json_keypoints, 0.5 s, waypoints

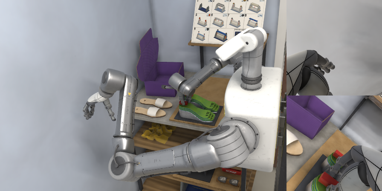R 461 -477 115, -1 -2 -100, -2 -100 2, 12, tips 16 37 133, 26 65 135, 6 65 135, -11 60 131. L 671 37 355, 0 0 -100, -100 0 0, 104, tips 9 10 133, 25 -112 135, 6 -113 135, -11 -113 131. Base. Camera -33 951 1119, 40 -75 -52, -91 -38 -14
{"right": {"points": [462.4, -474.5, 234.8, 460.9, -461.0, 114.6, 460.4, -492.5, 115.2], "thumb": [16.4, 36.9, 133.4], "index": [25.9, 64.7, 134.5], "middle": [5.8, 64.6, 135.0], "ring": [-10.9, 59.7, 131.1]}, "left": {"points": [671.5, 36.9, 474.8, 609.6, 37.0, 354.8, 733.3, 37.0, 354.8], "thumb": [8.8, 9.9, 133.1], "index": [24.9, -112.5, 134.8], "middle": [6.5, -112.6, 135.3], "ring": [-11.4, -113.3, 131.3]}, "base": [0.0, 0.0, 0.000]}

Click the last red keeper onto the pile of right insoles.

{"right": {"points": [464.3, -474.7, 232.6, 461.2, -467.0, 112.5, 461.0, -487.0, 112.9], "thumb": [20.4, 70.8, 118.4], "index": [22.3, 46.9, 127.1], "middle": [5.8, 52.6, 131.1], "ring": [-10.9, 59.5, 131.1]}, "left": {"points": [673.9, 35.2, 473.5, 611.9, 35.3, 353.6, 735.6, 35.3, 353.5]}}
